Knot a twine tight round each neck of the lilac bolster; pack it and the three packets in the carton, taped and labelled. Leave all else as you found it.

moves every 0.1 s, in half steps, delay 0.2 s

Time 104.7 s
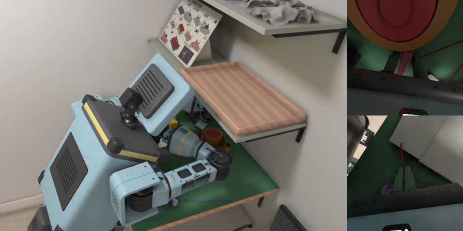C535 R478751512457590512527500596002e564705461 L552756569475596512459500409040e491698582

hold
L500498500
L500488500499500496500
L499474498494500489500
L495456493492494477500
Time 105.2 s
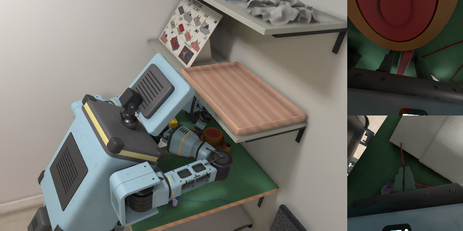C535 R478751512458590512527500596002e564705461 L552756569475596512459500409046e491698583

L490444489491488469478
L478456476493474469500
L468476465495460470500
L465490457498452473500
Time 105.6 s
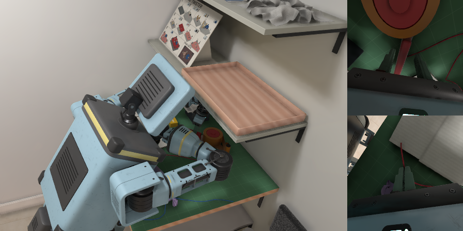C535 R478751513458590512527500596002e564705461 L551747568490599506463502407045e483694590

L465494457499452475500
L465496457499452475500
L463494458497452474500
L463496458497454475500e476484511
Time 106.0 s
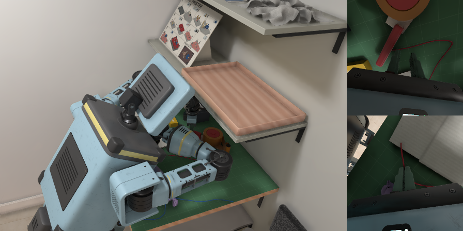C535 R478751512457590512527500596002e564705461 L544743559510599505496505400024e473692598

L469496462498456477500
L477496472498466484500
L485498482498480490500
L493500492499490496500
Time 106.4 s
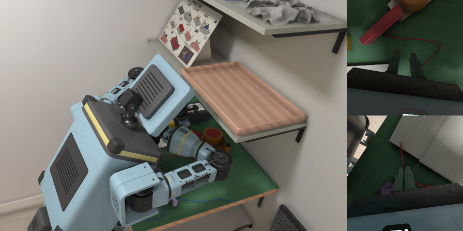C535 R478751512458590512527500596002e564706461 L536742550527596511531502405024e468689600

hold
hold
hold
L508504497499488503500
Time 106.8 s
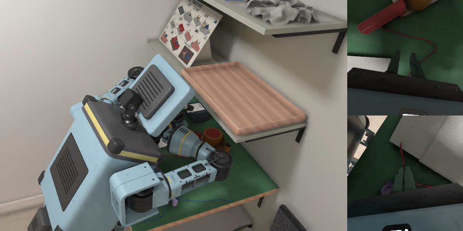C535 R478751512458590512527500596002e564706461 L534742548530595513540499408024e468688600

L516508492497470503500
L527514486493446505500
L537516480489426506500
L544518475486414509500e564502449
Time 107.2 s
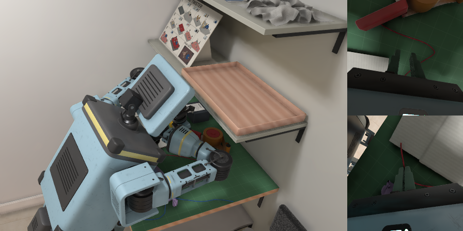C535 R478751512458590512527500596002e564706461 L537743547526595515554499416024e471688598

L546520474486410509500e563506445
L546520474486412507500e555510448
L542518476488418507500e547516453
L530514484491438505500
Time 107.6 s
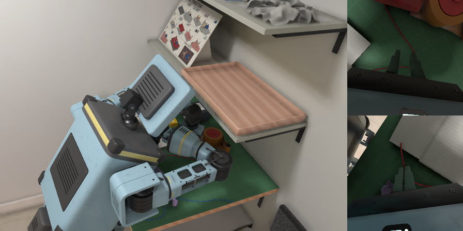C535 R478751512458590512527500596002e564706461 L546747542509598517594498466024e484690588

L520510490495460504500
L509502495496480501500
hold
L500500500
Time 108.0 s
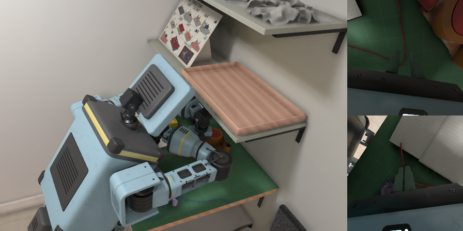C535 R478751513458590512527500596002e564705461 L552750538498599513600501507024e492693580

hold
L500502500
L500508500
L498518501500498500500
L498532501497496499500
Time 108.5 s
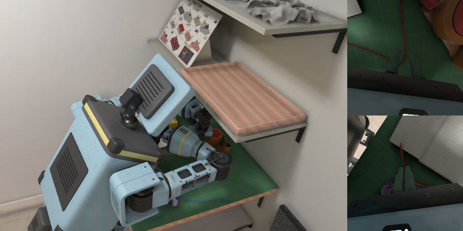C535 R478751512458590512527500596002e564705461 L552750538499599512600501507024e492693580

L498540501497496499500
L498540501
L500532500
L500522500
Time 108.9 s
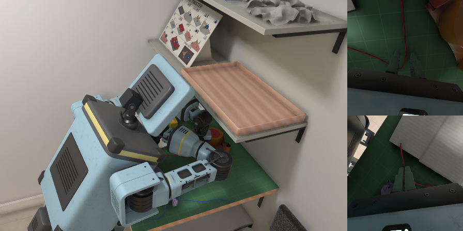C535 R478751513458590512527500596002e564705461 L552757538499599511600500510024e492696580

L500514500
hold
hold
L500508500500500500476
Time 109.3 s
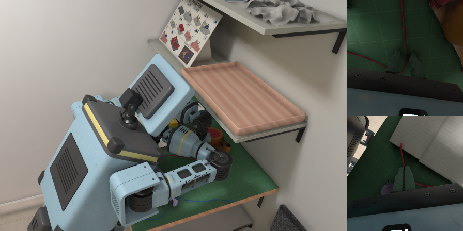C535 R477751512458590512527500596002e564705461 L552761538499599511600500510024e492699581

hold
hold
hold
hold
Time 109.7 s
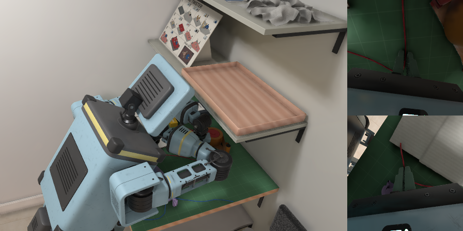C535 R477751512458590512527500596002e564705461 L551761538499599511600500510003e492699581

hold
hold
hold
L504508500
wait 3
L501496497502504499500
L497478492504512499500
L491448482506528500500
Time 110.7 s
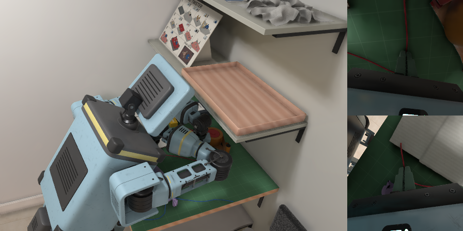C535 R477751512458590512527500596002e564705461 L551761538499599511600500510002e492699581

L484428474509544501500
L484434470508564499500
L488452468506580498500
L491468469504588499500e492480503
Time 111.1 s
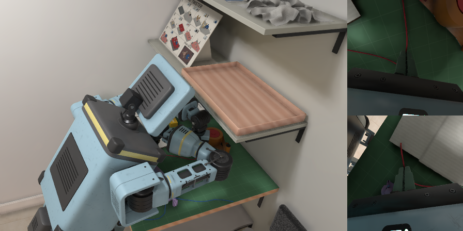C535 R478751512458590512527500596002e564705461 L549749534503599516599500483002e493693579

L491480471504588499500e490486508
L492484477503588497500e487496516
L492488484501590497500e484502521
L488494492501590497500
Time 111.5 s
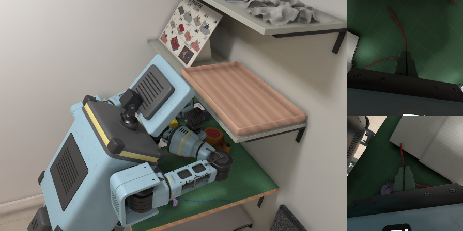C535 R478751512458590512527500596002e564706461 L547743527515598514568500426002e491688580

L487494499500588496500
L486500507500588494500
L485502516498590494500
L483504523498590494500
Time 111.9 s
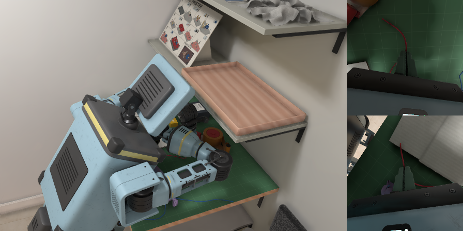C535 R478751512458590512527500596002e564705461 L545741526523597501507500400002e486690586

L481506528498588494500
L476508534498590494500e451526541
L473510542496590495500
L471512549494584496500
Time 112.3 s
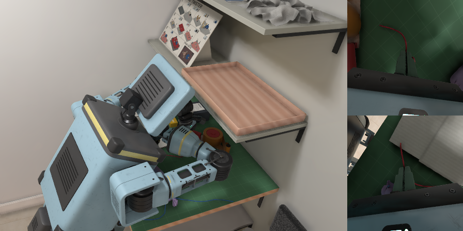C535 R478751512458590512527500596002e564705461 L541742531522596484443499418002e477697596

L472512551494578496500
L479510540497560497500
L486506525497538499500
L493504511497518499500
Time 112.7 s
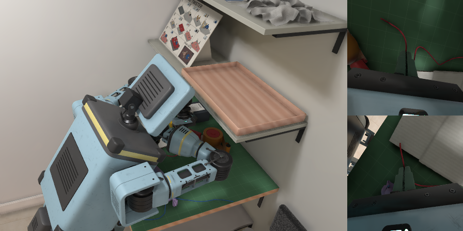C535 R478751513458590512527500596002e564705461 L534745542511594469406499465002e467704603

hold
hold
L500500500503500501500
hold
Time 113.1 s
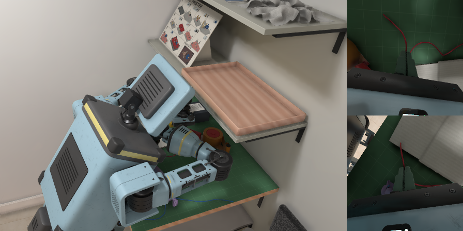C535 R478751512458590512527500596002e564705461 L533745544508594466403500477002e465706604

L500500500500500500500
hold
hold
R503500501 L503500501 B499500500
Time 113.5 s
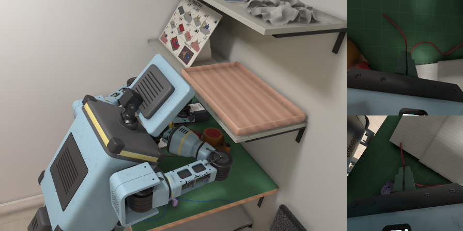C535 R478751512458590512527500596002e564705461 L533745544507594467403500477002e465705604

R505500502 L503500503 B498500499
R506500504 L503500503 B497501498
R506500504 L507500506500498500500 B495501498
R508500505 L510500509 B494501497
R511500507500498500500 L510498509 B493501496
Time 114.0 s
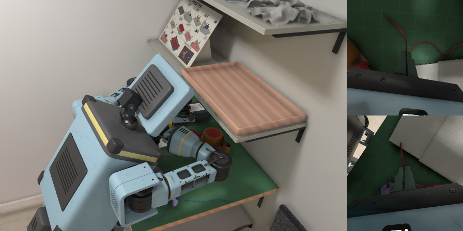C535 R478751513458590512527500596002e563706460 L533745544507594467403500477002e465706604

R514500508 L512500508500498500500 B492502496
R516500509500498500500 L513500512 B491502496
R517500511 L514500516 B489502495
R519500510500498500500 L516500515502498499500 B488502494
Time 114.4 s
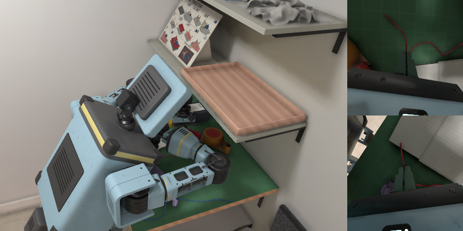C535 R478751513457590512527500596002e561706457 L533745544507594467403499477002e464706602

R519500510 L516500515502496499500 B488502494
R520500514500496500500 L517500517 B487502494
R523500515 L520500520500498500500 B486502493
R522500513500498500500 L520500520500496500500 B485503492
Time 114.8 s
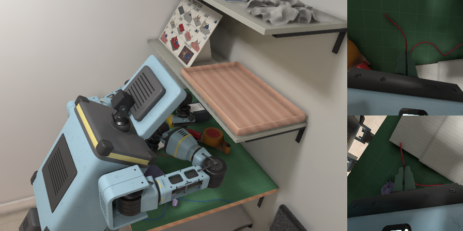C535 R478751512458590512527500596002e556707452 L533745544508594468403500477002e463706599

R524500513500498500500 L520500520 B485503492
R525500514499496498500 L520500520500498500500 B485503493
R525500516 L523500521500496500500 B484503493
R525500516500496500500 L523500521 B484503492
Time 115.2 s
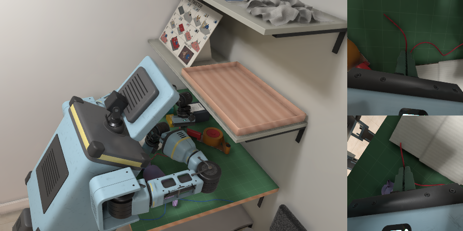C535 R478751512457590512527500596002e550708447 L533745544507594467403500477002e461706596

R525500514 L523498521499496498500 B484503491
R527500516500498500500 L524500523e509492495 B483503492
R527500516500496500500 L524502523500496500500 B483503492
R525500514 L520498520 B484503492
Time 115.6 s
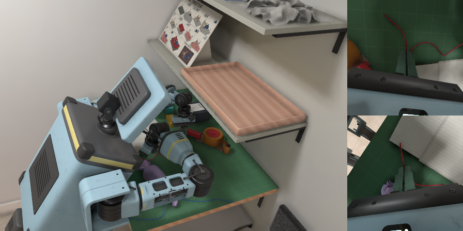C535 R478751513458590512527500596002e543709442 L534745544508594467403500477002e459706591

R525500516500498500500 L522500520502498499500 B484503492
R525500516500496500500 L523500521502496499500 B485503493
R523500515 L520500520 B485503493
R522500513500498500500 L520500520500498500500 B485503493
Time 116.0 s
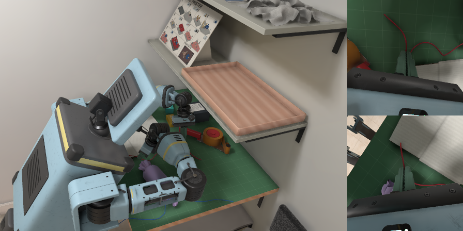C535 R478751513458590512527500596002e535709437 L534745544508594467403500477002e457705587

R521500511500498500500 L520500518500498500500 B486502493
R521500511500498500500 L517500517500496500500 B487502493
R521500511500498500500 L517500517 B488502494
R519500512 L516500515 B489502494
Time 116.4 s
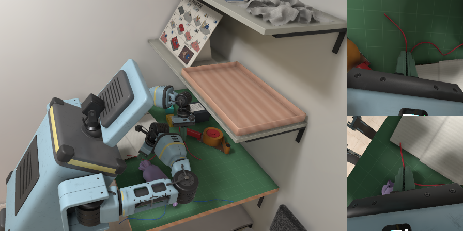C535 R478751513458590512527500596002e528710434 L533745544507594467403500477002e456705582

R515500512500498500500 L514500514500498500500 B490502495
R514502508500498500500 L513500512 B491502496
R513502506 L510500511 B492502496
R511500507500498500500 L510500509500498500500 B493501496
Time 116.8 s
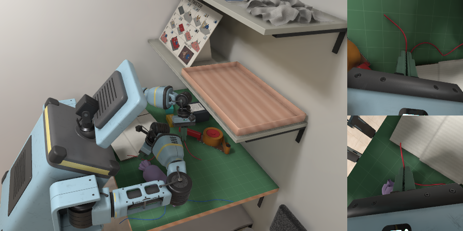C535 R478751513458590512527500596002e522710432 L534745544507594467403500477002e455704579

R508500505 L509500507 B494501497
R508500504 L508500505 B495501498
R506500504
R503500503 L501502504 B498500499
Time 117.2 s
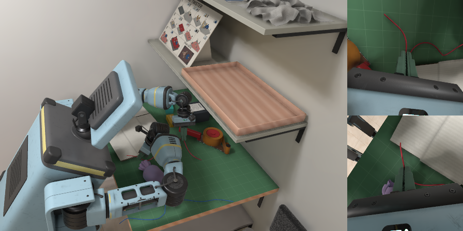C535 R478751512457590512527500596002e518710431 L534745544507594467403499477002e454704576

Re501494497
hold
L500498500
hold
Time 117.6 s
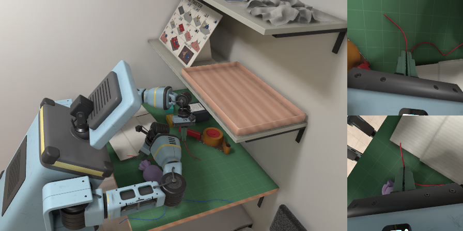C535 R478751513457590512527500596002e517709431 L533745543507594467403499477002e454704575

hold
hold
L493512498503488501500
L488530496504474500500
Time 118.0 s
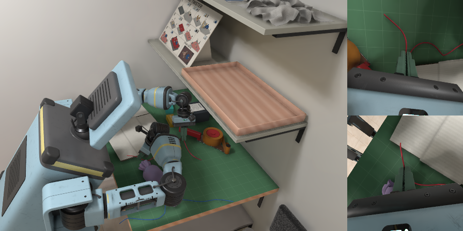C535 R478751512458590512527500596002e517709431 L534745544507594467403499477002e454704575

R497502499 L486554486502464499500
R489504493500502500500 L491568476499462498500
R459512477499512498500 L498552477497474499500
R429520458499520498500 L503524484496490500500
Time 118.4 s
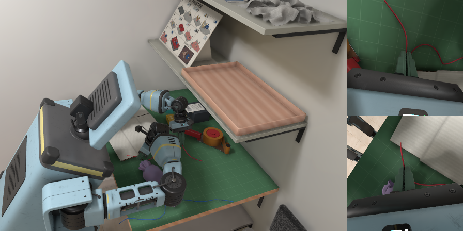C535 R477751512458590512528500596002e517709431 L531754541514595471409500458002e451707579

R413524449499524498500 L503506490
R413524449499524498500 L502502495497502499500
R426522449500520500500 L506500493
R446518445500514500500e505498479 L507500489
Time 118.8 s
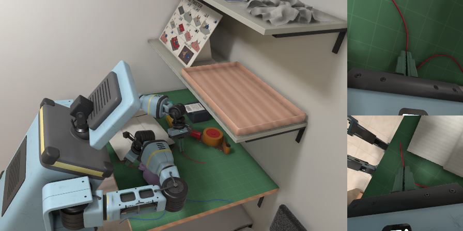C535 R462755503461591518542500591002e519710426 L532759538516594470413500451002e449711580

R484510444501504502500e509498460 L509500484502502499500
R518502446501494502500 L510500486
R534500447501490502500 L511500483500502500500
R536500446501490502500 L510500481
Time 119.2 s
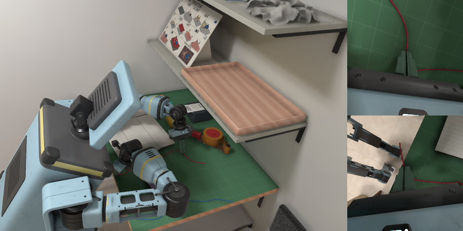C535 R454758491462590521548500588002e520710420 L533759536517594470412500452002e451711578

R534500447499490503500 L512500481500502500500
R534500447499490503500 L512500481
R534500449501490502500 L512500481500502500500
R530500455501490502500 L512500481
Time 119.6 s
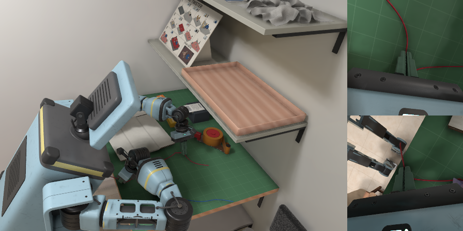C535 R461758479460590518541500591002e522712405 L536759532516594470412500453002e454711575

R522500466e497498456 L510500486500502500500
R513500478498496501500e498492473 L505500492
R507500489
hold
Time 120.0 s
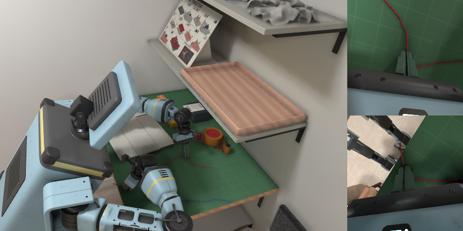C535 R467758471458589517536500593002e522713392 L538759528516594470411500454002e457711572

hold
hold
R499490503502502499500 L495492493497504499500
R494478502502504499500 L490484485495508498500
R490460502499508498500 L481470473492516496500
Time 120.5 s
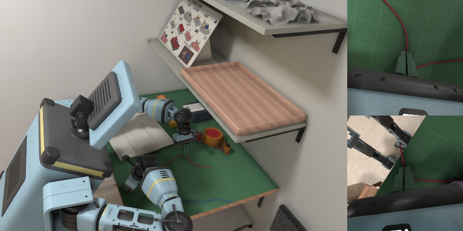C535 R468758470457589516536500593002e522712390 L538759528516594469411500454002e457711572

R486444503497514499500 L473460461488522496500
R487430505499516498500 L470452454486526497500
R490422508499516498500 L467452452485528495500
R500418513499518498500e496438508 L466452449483530495500
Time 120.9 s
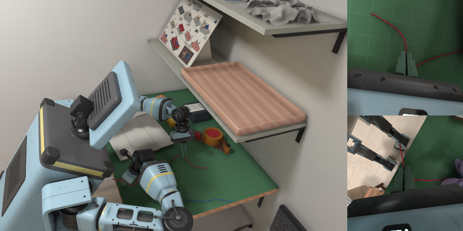C535 R466748470460590519543500590002e522707391 L533752521514591461406500467002e456710573

R511418519499518498500 L466458449482532498500
R522420524499516498500 L469464450483530500500
R531422527498516501500 L471472457485528501500
R536426529498518501500 L473478463487526500500
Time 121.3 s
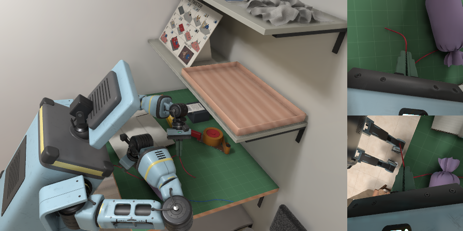C535 R467730474465591523554500584002e521695393 L526742510506585448401500489002e456710573

R542434532499518498500 L478486470489522500500
R552446536499518496500 L486502486491516499500
R562458541499518496500e492468518 L492520503496510500500
R567470543499520498500 L499532513498506501500
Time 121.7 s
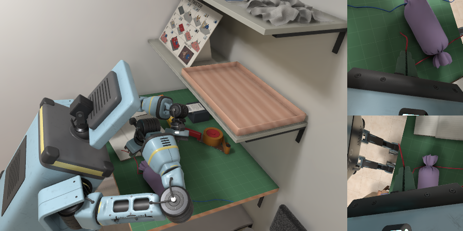C535 R475715480468591527565500576002e520686396 L521738502496580440400500507002e457711571

R571480542499520498500 L501536519
R574494543497518497500 L503534520
R575506542497518497500 L503534520
R574520539499518498500 L504532522
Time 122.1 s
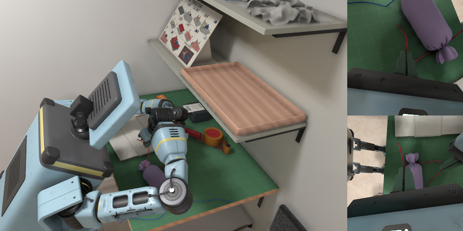C535 R490709490474592530575500566002e519682401 L521744505493579439401500511002e456715572

R572532533499516498500 L504530522500498500500
R569536530499514496500 L502526518500496500500
R562534528499514496500 L502522518
R544526522499510498500e499506515 L502516512500498500500e494500507
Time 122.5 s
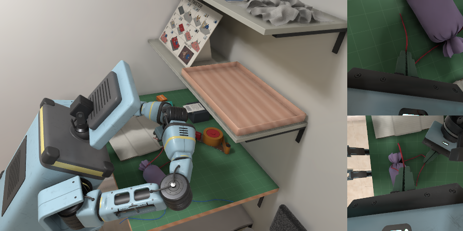C535 R506714498478593531583501556002e519684407 L521751510494579439400500510002e455719573

R528516513500506500500 L501510508
R513506506
hold
R500500500
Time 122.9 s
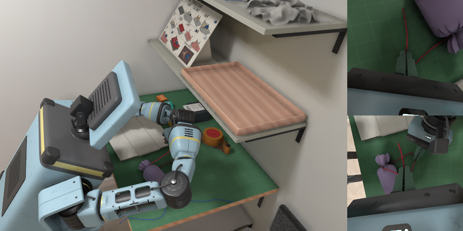C535 R515719502481593532586500550002e519686410 L522754512494579439400500509002e453720575

hold
hold
R507510495499510498500 L500504500
R519526489497520499500 L500506500
R535550480497534499500 L500510500
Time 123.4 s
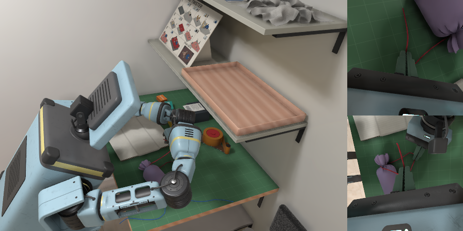C535 R515719502482593532587500550002e519686411 L522754512495579439400500509002e453720575

R547572478497542499500 L502510499
R549588484497530499500 L502504499
R547596493500514500500 L500492500
R532600499500506500500e506542493 L500476500
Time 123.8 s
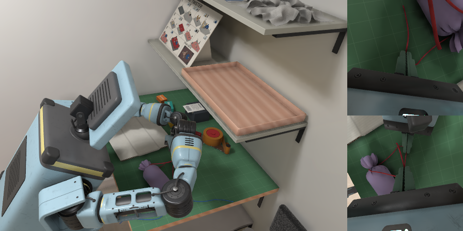C535 R524731499491594533596500527002e521689405 L522756512494579439400500509002e453720575

R517596500e504538500 L500462500
R506572500 L498464501
R502548499 L500476500
R500522500 L500488500
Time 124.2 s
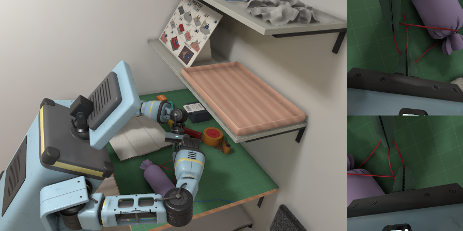C535 R530752498492594533597501523002e522699404 L522750512495579439400500508002e454718575

hold
hold
hold
hold
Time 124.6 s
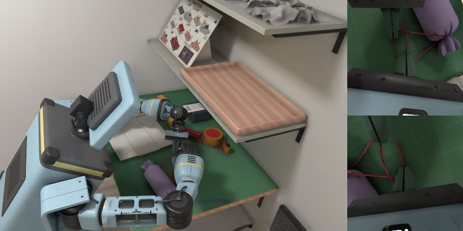C535 R530757498492594533597500523002e522702404 L522748512495579439400500509002e454717575

R498500501500490500500
R497502499502476499500 L500498500498498501500
R497504497503458501500
R497506497503444503500 L499496503497496499500
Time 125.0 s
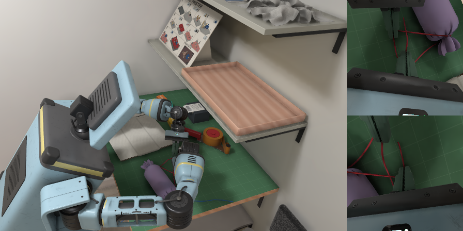C535 R529757498490594533596500528002e522702404 L522748512495579439400500508002e454717575

R491506499504434505500 L499496503496496500500
R487504499503428503500 L499496503
R480504499503426501500 L500496500498498501500
R475502503501430502500 L500500500500496500500
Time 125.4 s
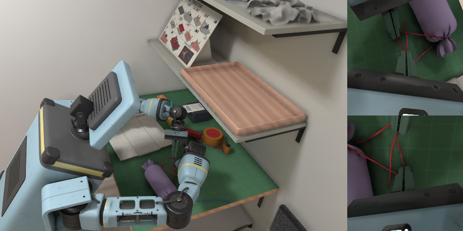C535 R528758498475593528575500566002e522707407 L521747513496577437400500506002e453717576

R474502503503438508500 L499518503504486499500
R478500504504450511500 L496536506509476501500
R487500500505472513500 L494544507511468502500
R496500500505490513500 L493544505513468501500
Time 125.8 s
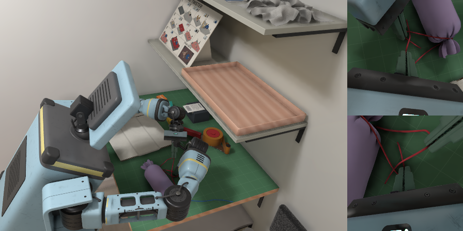C535 R523758498461591514535500594002e521709416 L521750513501578438400500498002e451718577

R502500499503498509500 L495534504511476500500
L497520503506484500521
R500500500501500502500 L498510501
L498504501
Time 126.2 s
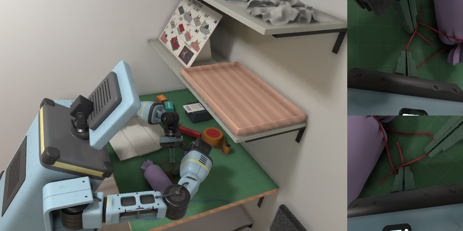C535 R522758498453587513526500596002e521712419 L520758514512583446402500478003e447719581

L500500500500500500500
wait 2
L500498500
R500500500501500502500 L499488503
R500500500500500504500 L497476503503496501500
